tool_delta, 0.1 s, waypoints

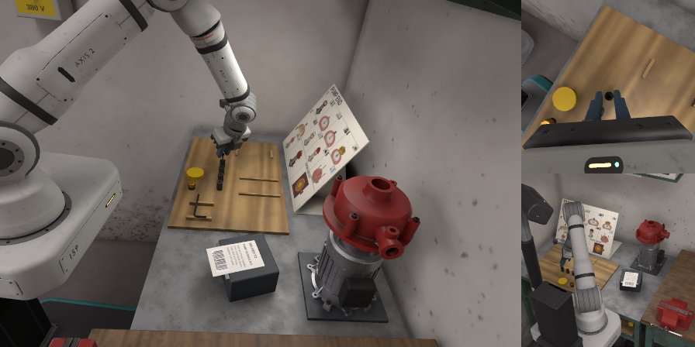R -64 564 893, -25 90 34, 80 0 60, 19. Base. Camera 637, 6 58 81, 99 -11 0

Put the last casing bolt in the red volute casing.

R500500500500499500481 B499500500
